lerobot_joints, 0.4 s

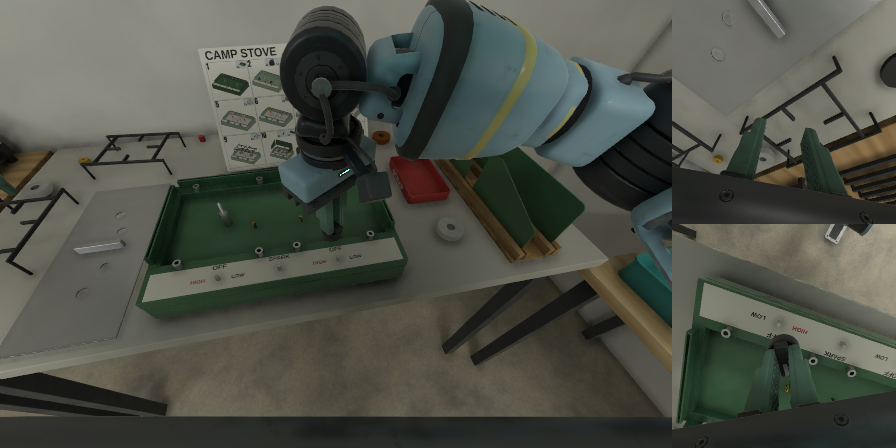R joints 123 12 -82 98 -83 99 -136, 439 6 1035, 2 -1 -100, -68 73 -3, 11. L joints 123 76 -88 85 76 -89 56, 515 598 1019, 21 22 -95, -74 67 -1, 36. Torso joints 417. Base. Head 0 49. Camera 186 0 1321, 65 0 -76, 0 -100 0
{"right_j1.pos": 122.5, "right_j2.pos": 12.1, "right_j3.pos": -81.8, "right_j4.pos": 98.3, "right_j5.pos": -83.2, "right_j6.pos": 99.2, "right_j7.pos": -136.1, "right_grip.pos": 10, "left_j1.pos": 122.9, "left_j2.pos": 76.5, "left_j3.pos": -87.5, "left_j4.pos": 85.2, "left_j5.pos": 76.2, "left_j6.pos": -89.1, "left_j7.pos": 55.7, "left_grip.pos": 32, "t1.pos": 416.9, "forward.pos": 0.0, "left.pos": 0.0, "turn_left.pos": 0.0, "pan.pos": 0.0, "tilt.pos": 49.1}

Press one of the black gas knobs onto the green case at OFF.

{"right_j1.pos": 120.5, "right_j2.pos": 10.3, "right_j3.pos": -83.2, "right_j4.pos": 98.3, "right_j5.pos": -85.5, "right_j6.pos": 97.5, "right_j7.pos": -139.5, "right_grip.pos": 0, "left_j1.pos": 122.8, "left_j2.pos": 76.5, "left_j3.pos": -87.5, "left_j4.pos": 85.2, "left_j5.pos": 76.2, "left_j6.pos": -89.1, "left_j7.pos": 55.7, "left_grip.pos": 32, "t1.pos": 417.0, "forward.pos": 0.0, "left.pos": 0.0, "turn_left.pos": 0.0, "pan.pos": 0.2, "tilt.pos": 49.1}
